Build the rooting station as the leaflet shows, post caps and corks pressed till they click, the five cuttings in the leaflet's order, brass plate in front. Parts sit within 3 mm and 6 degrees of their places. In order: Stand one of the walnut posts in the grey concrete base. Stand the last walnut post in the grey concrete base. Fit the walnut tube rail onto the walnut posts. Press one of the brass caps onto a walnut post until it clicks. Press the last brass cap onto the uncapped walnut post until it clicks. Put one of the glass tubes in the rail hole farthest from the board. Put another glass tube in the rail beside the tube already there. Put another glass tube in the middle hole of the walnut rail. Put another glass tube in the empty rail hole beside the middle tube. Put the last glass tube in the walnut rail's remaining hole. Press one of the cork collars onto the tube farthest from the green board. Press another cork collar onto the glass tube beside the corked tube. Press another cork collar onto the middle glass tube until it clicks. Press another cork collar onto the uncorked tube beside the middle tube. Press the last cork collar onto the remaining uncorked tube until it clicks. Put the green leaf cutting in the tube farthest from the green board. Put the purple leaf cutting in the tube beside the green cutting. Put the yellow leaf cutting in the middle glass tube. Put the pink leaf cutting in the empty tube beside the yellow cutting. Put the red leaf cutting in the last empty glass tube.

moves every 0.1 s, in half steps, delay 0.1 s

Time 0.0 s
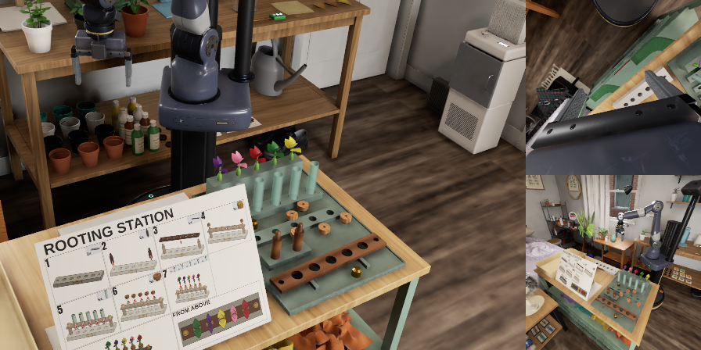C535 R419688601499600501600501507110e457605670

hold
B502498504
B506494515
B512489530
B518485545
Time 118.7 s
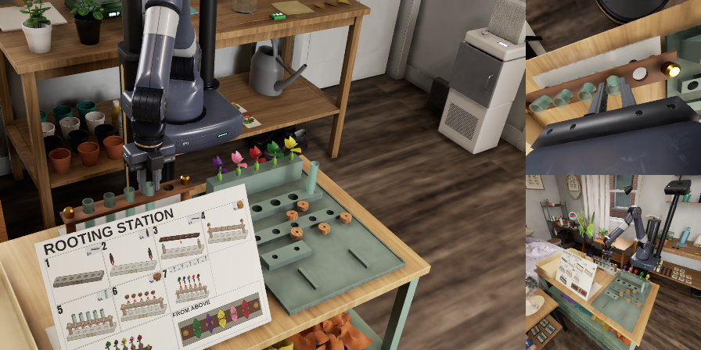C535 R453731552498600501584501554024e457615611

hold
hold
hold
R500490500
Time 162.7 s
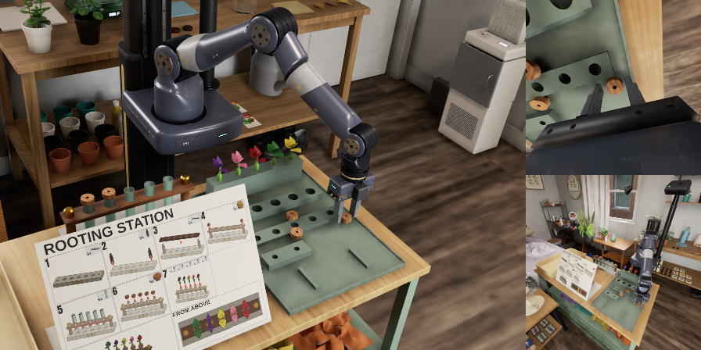C535 R575751562500600499584501554037e520647607

hold
hold
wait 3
R498480500
R494462499
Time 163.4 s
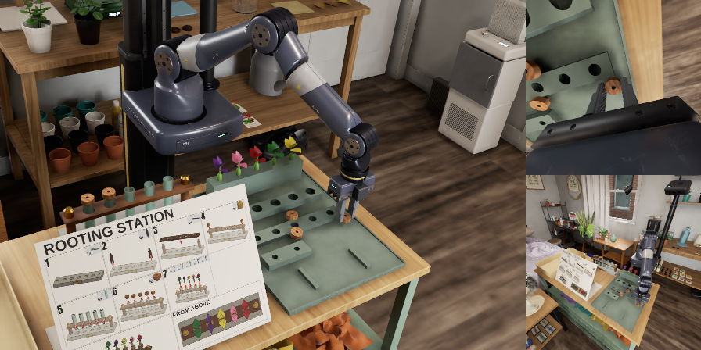C535 R575751562500600499584501554028e520647607

R482448499
R465444497
R440442493
R417446488
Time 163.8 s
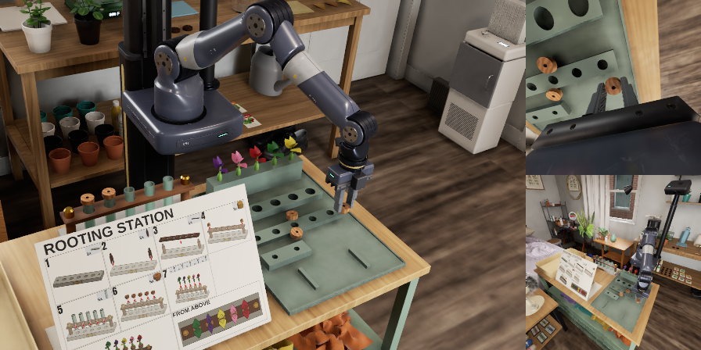C535 R571741562500600498584501554028e515641609

R403456486
R395464487
R391470488502500502500
R393474488
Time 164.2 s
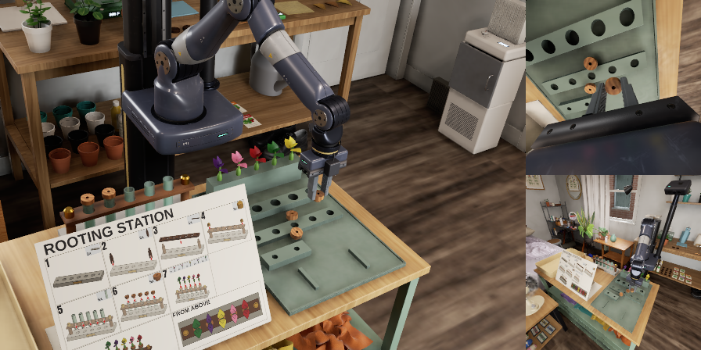C535 R551732559500600499584501554028e502628611

R391478486
R391480486
R389480486
R389480486
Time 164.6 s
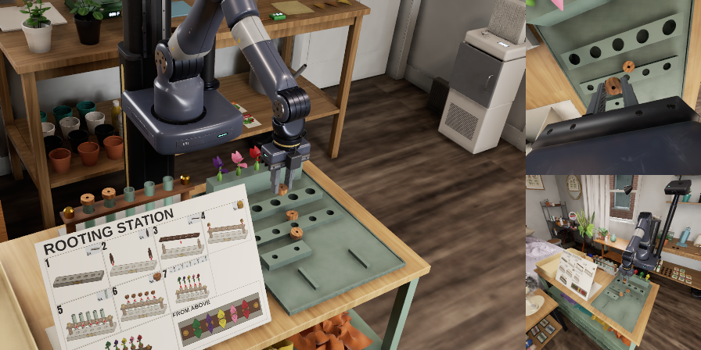C535 R528727556500600500584500554028e489620612

R391480488502500502500
R391480488
R391480486
R389480486
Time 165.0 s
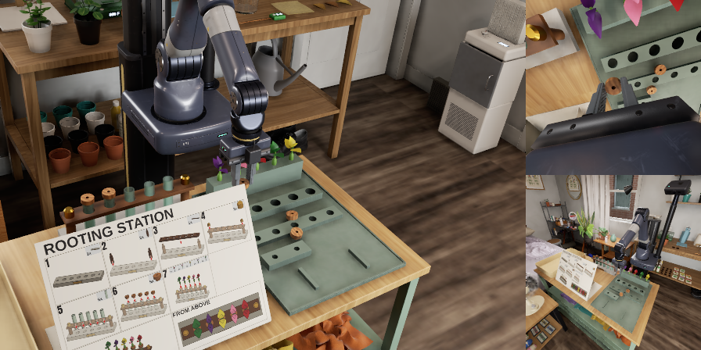C535 R505723553500600501584500554028e477615615

R391482486
R391482486
R391482488
R391482488502500502500
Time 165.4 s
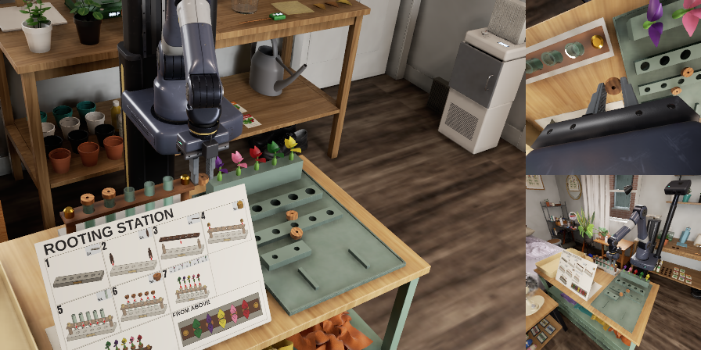C535 R481719550500600501584500554028e467612616

R391486486
R395488485
R403492488
R420498492
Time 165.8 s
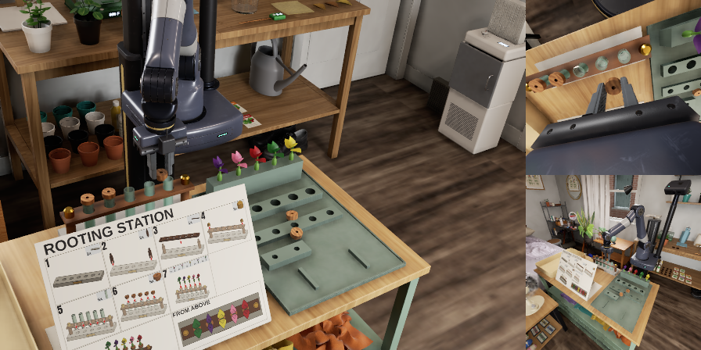C535 R457716548499600502584499554028e458612616

R436504493
R455512495
R475518498
R492522499
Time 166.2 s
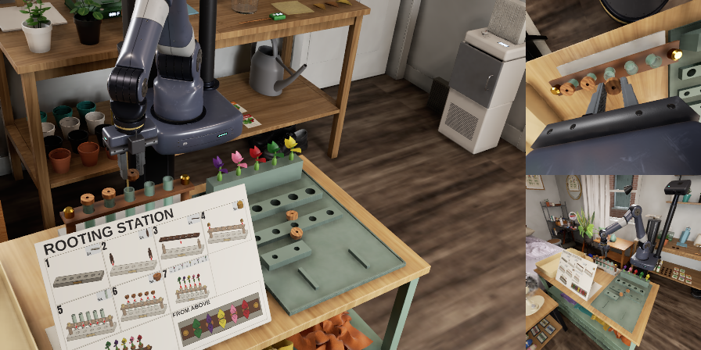C535 R443717546499600502584499554028e453613614

R500516500
hold
hold
hold
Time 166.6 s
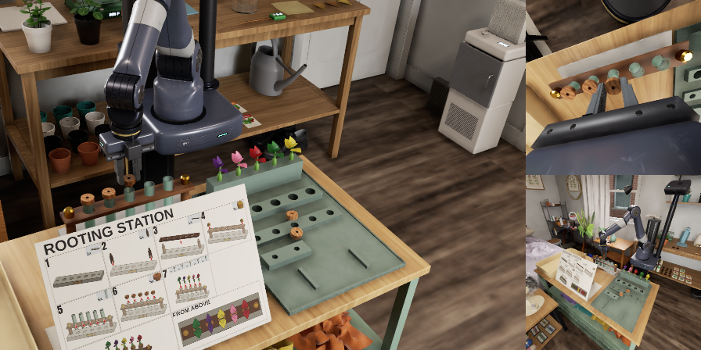C535 R442720546499600502584500554028e452614612

hold
hold
R502500502
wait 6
R500502500
R498504500
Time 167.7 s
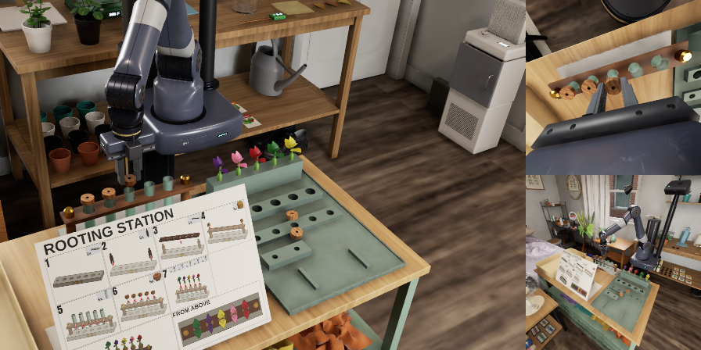C535 R442720546499600502584500554028e452614612

R498508500
R498510502
R498510502
R498508500
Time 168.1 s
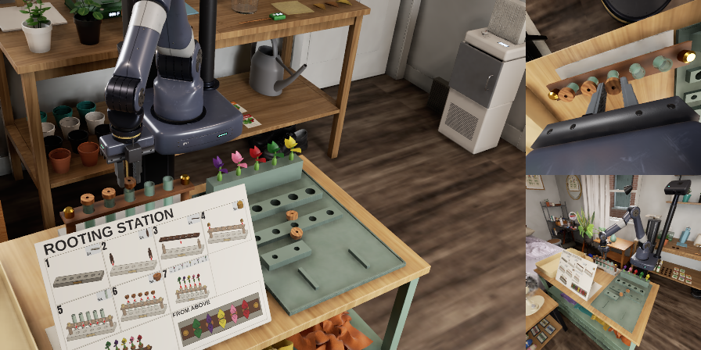C535 R442722546499600502584500554028e452615611

R498508500
R500508500
R500508502
R500508502
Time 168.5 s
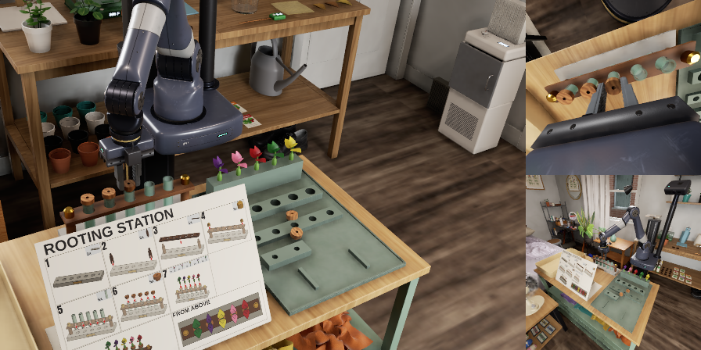C535 R442724545499600502584500554028e452615610

R500508502
R500508500
R500508500
hold
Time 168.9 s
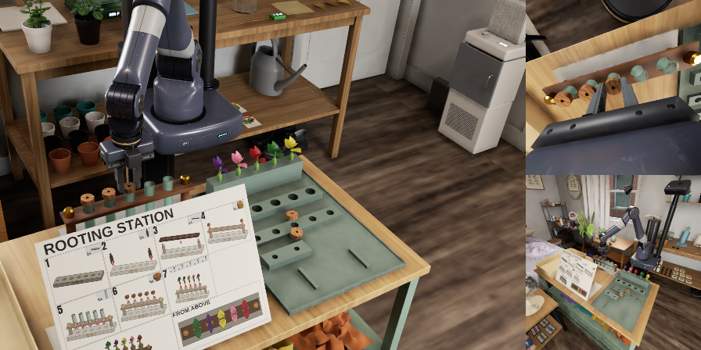C535 R442726545499600502584500554028e452616609

hold
R500500500
hold
hold
hold
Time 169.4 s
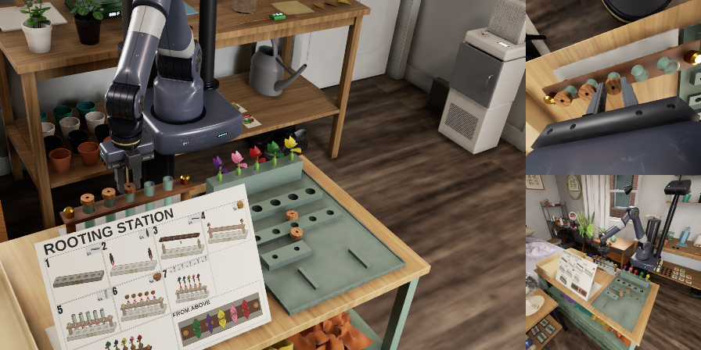C535 R442726545499600502584500554028e452616609

R500500502500500500514
hold
hold
hold
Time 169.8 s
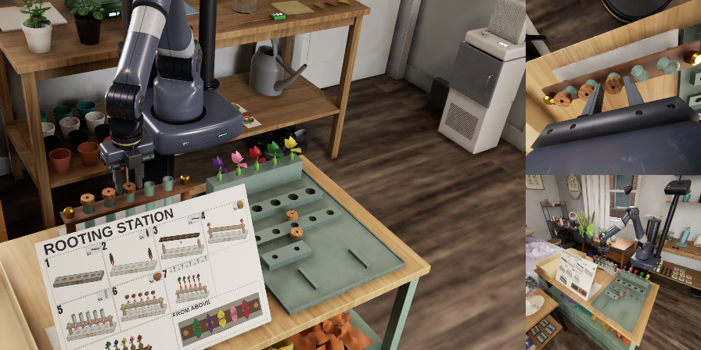C535 R442726545499600502584500554042e452616609

R498492500
R498480502
R503466504
R510456502
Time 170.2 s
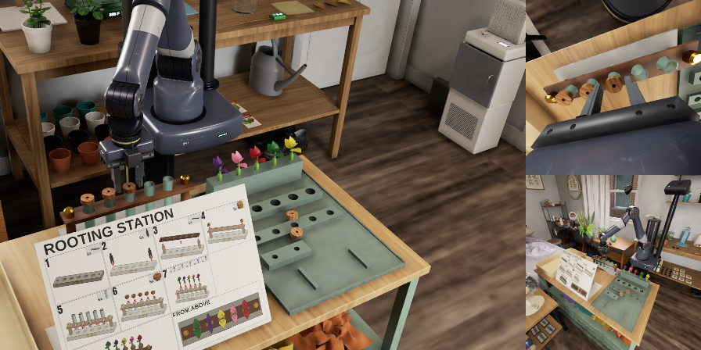C535 R442724545499600502584500554042e452616610

R524454500500498502500
R546462499502498502500
R569476500504500501500
R589490499507500503500
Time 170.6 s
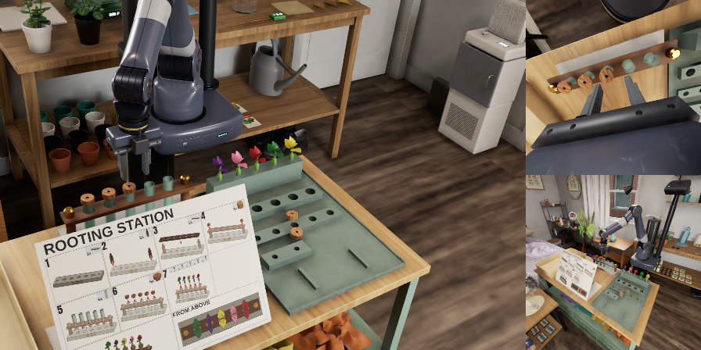C535 R447715545498600503584500554042e455613615

R601500499507500505500
R605508498507500505500
R603514499509500505500
R603518499509500505500
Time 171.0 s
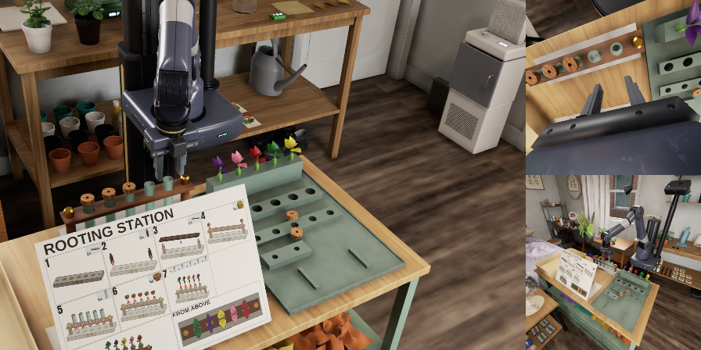C535 R468715545494600507584501554042e463614612

R603522501509500505500
R605522500509500505500
R603522499509500505500
R601522501509502503500
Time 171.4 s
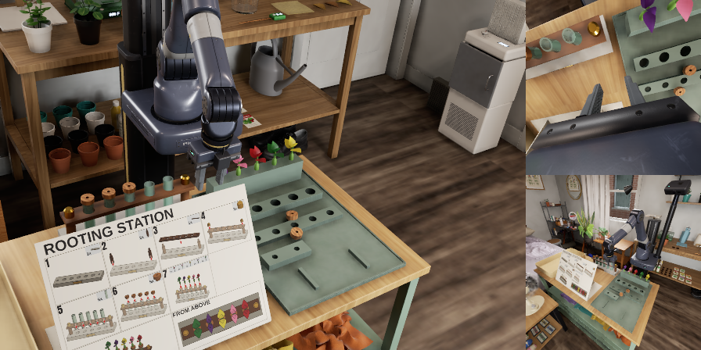C535 R491719544490598514584501554042e475620605

R601522501509502503500
R601524501509500505500
R601526499509500505500
R599530499507500503500
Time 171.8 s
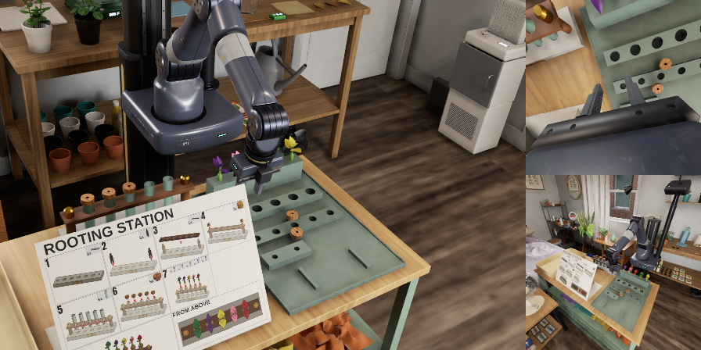C535 R513724544486597521584501554042e488630599

R595534500507500503500
R587538501507500503500
R573542501504500501500
R553544500502500502500
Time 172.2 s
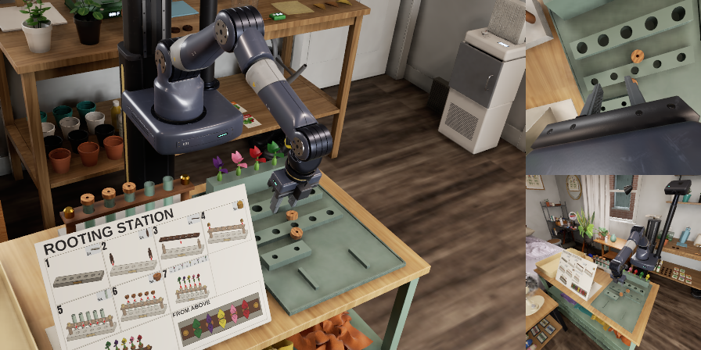C535 R534731543483595526585501553042e501645593

R530542500
R514536500
R502524502500500498500
R498510500
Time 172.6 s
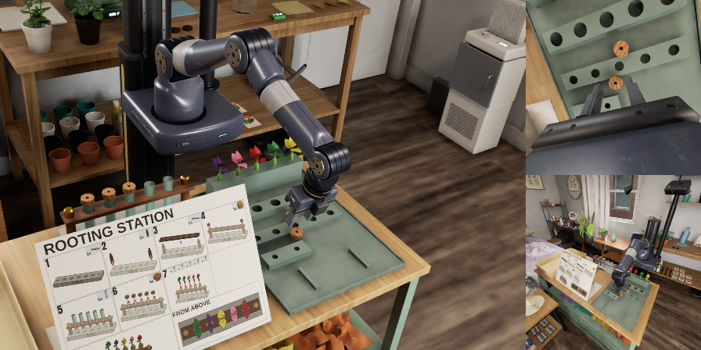C535 R543741543482594527585501553042e507655590

hold
hold
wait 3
R496498501
hold
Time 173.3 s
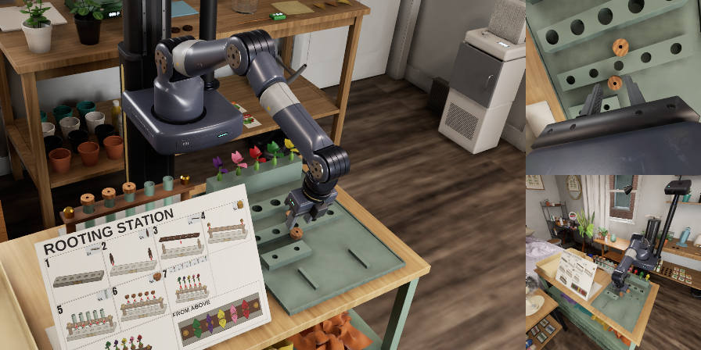C535 R543742543482595527584501553042e507655590

hold
hold
R498510502
R498520500
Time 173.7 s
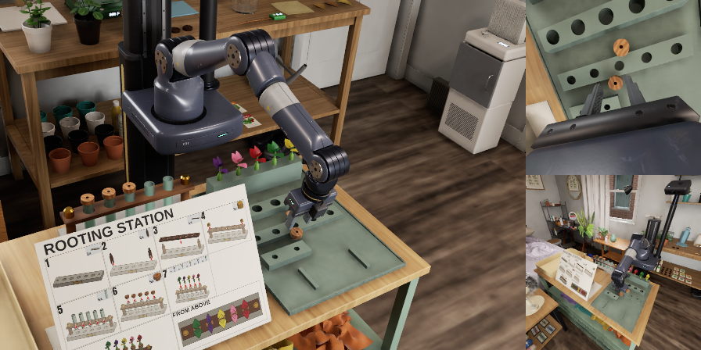C535 R542742543482595527584501553042e507655590

R500526500
R500526500500498500500
R498524502
R498518500
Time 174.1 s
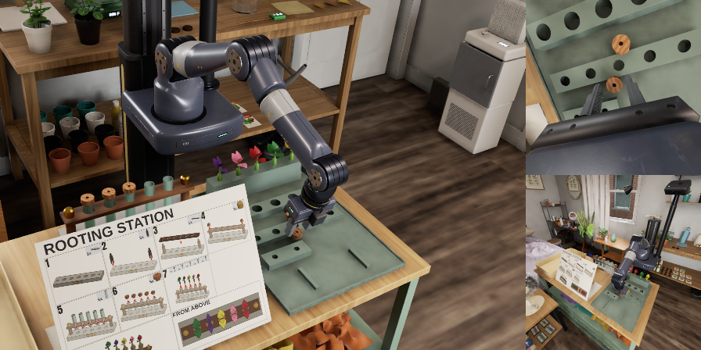C535 R543748543482594527584501554042e508658589

R498508500
hold
hold
R498498500500500500460
R498498500500500500460
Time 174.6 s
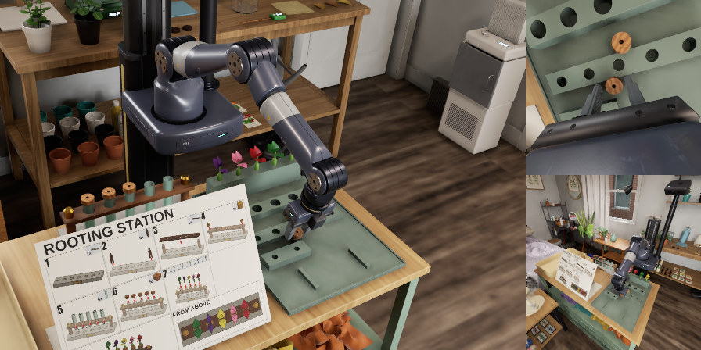C535 R543750543482595527584501554042e508659589

R498498500498500500462
hold
R498498502500500500500
hold
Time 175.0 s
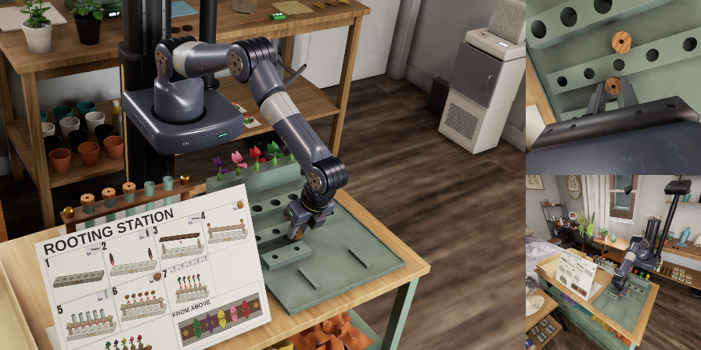C535 R542750543481595527584501554028e508659589

hold
R498482500
R496464501
R488442502
R478430503
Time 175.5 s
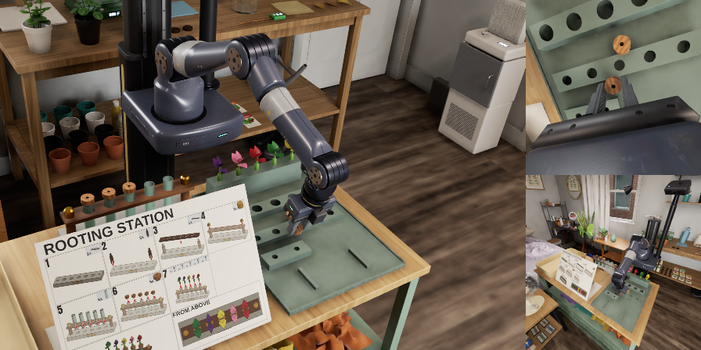C535 R542745543482595527584501554028e508657589

R458424504498500498500
R438430507
R420440508498500498500
R410450509498500498500
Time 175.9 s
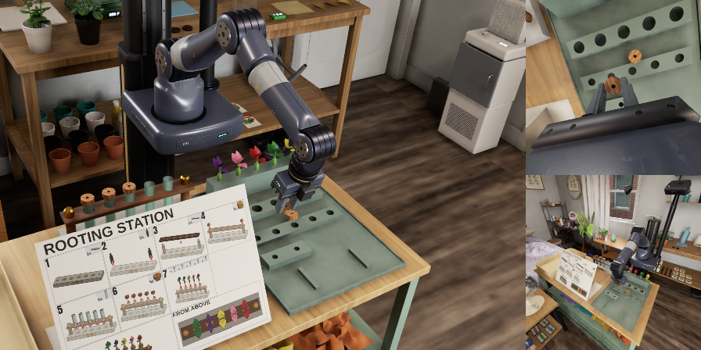C535 R532730544483595525584501554028e501644593

R401458511497500496500
R396466510495500497500
R394474510
R395478512498500498500
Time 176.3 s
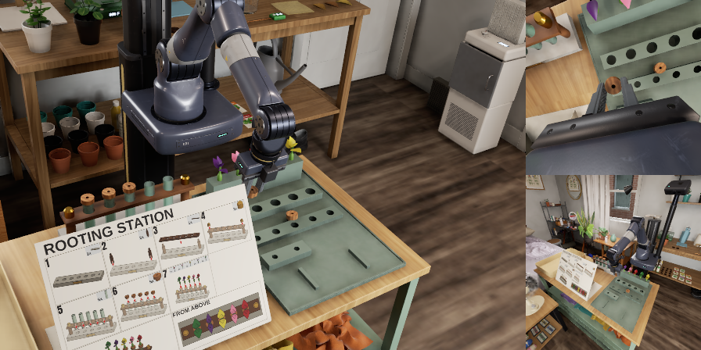C535 R510722546485596523584500554028e488629599

R395480512496500499500
R393480512496500499500
R393482512498500498500
R392484510498500498500
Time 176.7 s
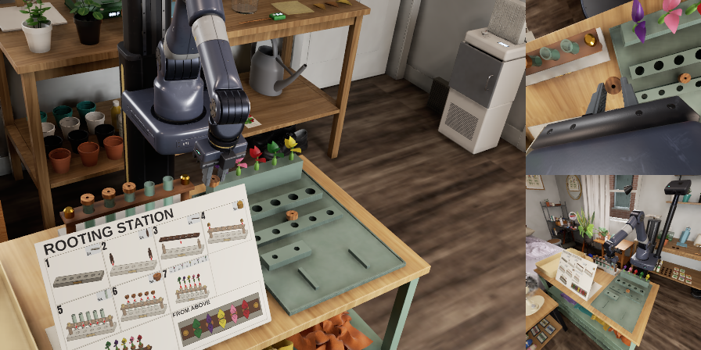C535 R487718549487597520584500554028e475620605

R394486510496500499500
R399488511496500499500
R406492510498500498500
R420498508
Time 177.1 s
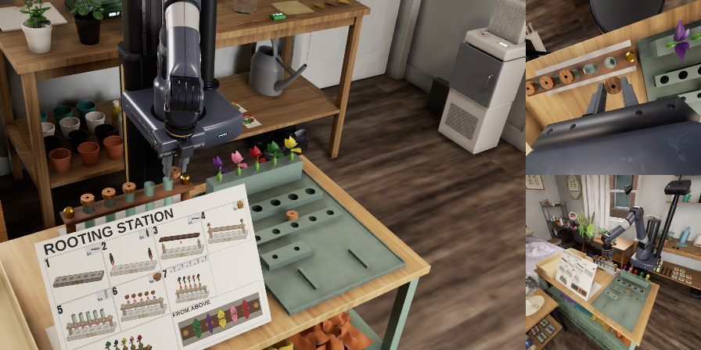C535 R465715551489598518584500554028e465615611

R440506507498500500500
R456512507
R476518504
R492522501
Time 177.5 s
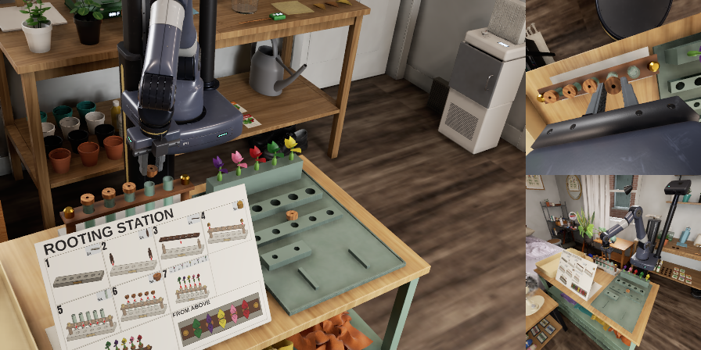C535 R453717552489598517584500554028e459614612

R498516502
hold
hold
R500498500
hold
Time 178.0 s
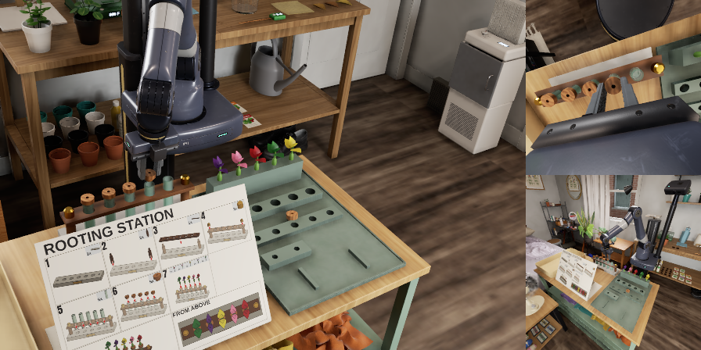C535 R453720552489598517584500554028e459615611

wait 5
R502500500
hold
R500500502
hold
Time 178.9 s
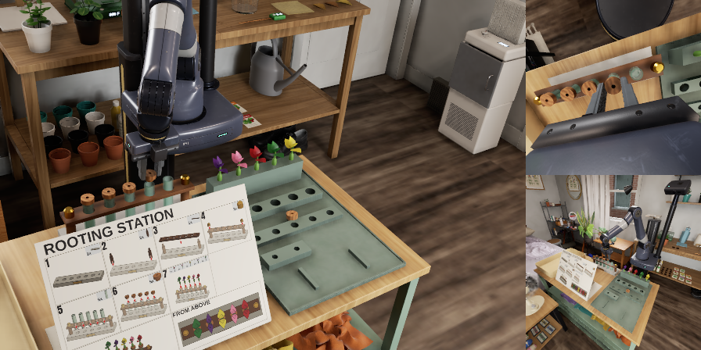C535 R453720552489598517584500554028e459615611

hold
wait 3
R500502500500500498500
R498506500499500494500
R498508500499500492500
